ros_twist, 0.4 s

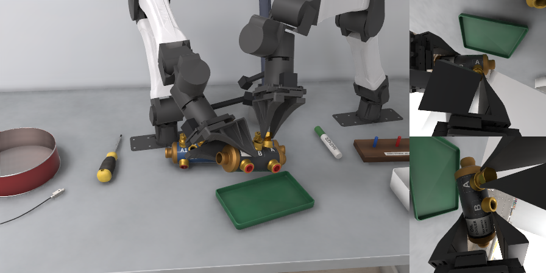R 358 -172 137, 74 36 -56, 43 38 82, 53. L 318 -114 164, 55 -14 -83, -3 98 -19, 17. Camera 999 -387 636, -82 17 -55, 20 98 0

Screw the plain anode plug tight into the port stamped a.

right_twist: {linear: {x: 0.000, y: 0.000, z: 0.000}, angular: {x: 0.00, y: 0.00, z: 0.00}}
right_gripper: {position: 0.042}
left_twist: {linear: {x: 0.000, y: -0.001, z: 0.000}, angular: {x: 0.42, y: -0.11, z: -0.64}}
left_gripper: {position: 0.034}
